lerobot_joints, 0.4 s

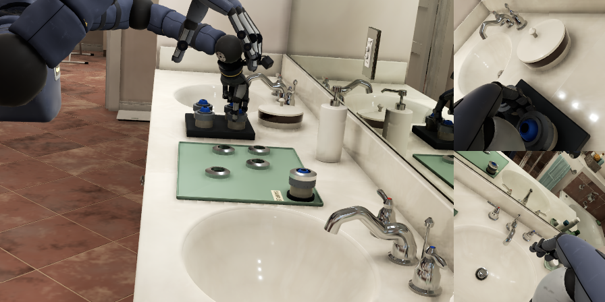R joints 84 88 -38 119 -92 103 -141, 391 -420 335, 0 0 -100, 98 -20 0, 96, tips 15 -12 123, 21 106 124, 4 106 125, -13 107 122, -28 104 102. L joints 91 42 -102 90 57 -94 114, 606 308 64, 0 0 -100, -43 -90 0, 53, tips 16 -11 125, 24 -78 126, 6 -80 125, -10 -40 66, -22 -39 59. Torso joints 711. Base. Camera 202 -1426 497, 21 93 -29, 98 -19 8
{"right_j1.pos": 84.0, "right_j2.pos": 87.9, "right_j3.pos": -38.2, "right_j4.pos": 119.3, "right_j5.pos": -92.4, "right_j6.pos": 102.6, "right_j7.pos": -141.0, "right_grip.pos": 100, "right_thumb_x.pos": 15.0, "right_thumb_y.pos": -12.0, "right_thumb_z.pos": 123.1, "right_index_x.pos": 21.1, "right_index_y.pos": 105.6, "right_index_z.pos": 124.2, "right_middle_x.pos": 4.0, "right_middle_y.pos": 106.3, "right_middle_z.pos": 125.3, "right_ring_x.pos": -12.5, "right_ring_y.pos": 106.7, "right_ring_z.pos": 121.6, "right_little_x.pos": -28.1, "right_little_y.pos": 104.4, "right_little_z.pos": 102.2, "left_j1.pos": 91.1, "left_j2.pos": 42.4, "left_j3.pos": -101.5, "left_j4.pos": 90.3, "left_j5.pos": 56.7, "left_j6.pos": -94.1, "left_j7.pos": 114.2, "left_grip.pos": 55, "left_thumb_x.pos": 15.9, "left_thumb_y.pos": -11.1, "left_thumb_z.pos": 124.8, "left_index_x.pos": 23.9, "left_index_y.pos": -78.3, "left_index_z.pos": 125.5, "left_middle_x.pos": 6.2, "left_middle_y.pos": -79.6, "left_middle_z.pos": 125.2, "left_ring_x.pos": -9.7, "left_ring_y.pos": -40.2, "left_ring_z.pos": 65.9, "left_little_x.pos": -21.6, "left_little_y.pos": -39.2, "left_little_z.pos": 59.1, "t1.pos": 710.5, "forward.pos": 0.0, "left.pos": 0.0, "turn_left.pos": 0.0}

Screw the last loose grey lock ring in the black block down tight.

{"right_j1.pos": 84.1, "right_j2.pos": 87.7, "right_j3.pos": -38.1, "right_j4.pos": 119.2, "right_j5.pos": -92.5, "right_j6.pos": 102.7, "right_j7.pos": -140.9, "right_grip.pos": 100, "right_thumb_x.pos": 14.9, "right_thumb_y.pos": -12.0, "right_thumb_z.pos": 123.1, "right_index_x.pos": 21.1, "right_index_y.pos": 105.6, "right_index_z.pos": 124.3, "right_middle_x.pos": 3.9, "right_middle_y.pos": 106.3, "right_middle_z.pos": 125.3, "right_ring_x.pos": -12.6, "right_ring_y.pos": 106.7, "right_ring_z.pos": 121.6, "right_little_x.pos": -28.2, "right_little_y.pos": 104.3, "right_little_z.pos": 102.2, "left_j1.pos": 92.4, "left_j2.pos": 56.8, "left_j3.pos": -103.2, "left_j4.pos": 100.4, "left_j5.pos": 54.3, "left_j6.pos": -62.2, "left_j7.pos": 70.5, "left_grip.pos": 37, "left_thumb_x.pos": 15.4, "left_thumb_y.pos": -29.1, "left_thumb_z.pos": 122.7, "left_index_x.pos": 23.4, "left_index_y.pos": -70.9, "left_index_z.pos": 124.7, "left_middle_x.pos": 6.1, "left_middle_y.pos": -70.1, "left_middle_z.pos": 124.2, "left_ring_x.pos": -9.6, "left_ring_y.pos": -40.2, "left_ring_z.pos": 60.8, "left_little_x.pos": -20.5, "left_little_y.pos": -40.2, "left_little_z.pos": 55.8, "t1.pos": 710.4, "forward.pos": -0.1, "left.pos": 0.0, "turn_left.pos": 0.0}
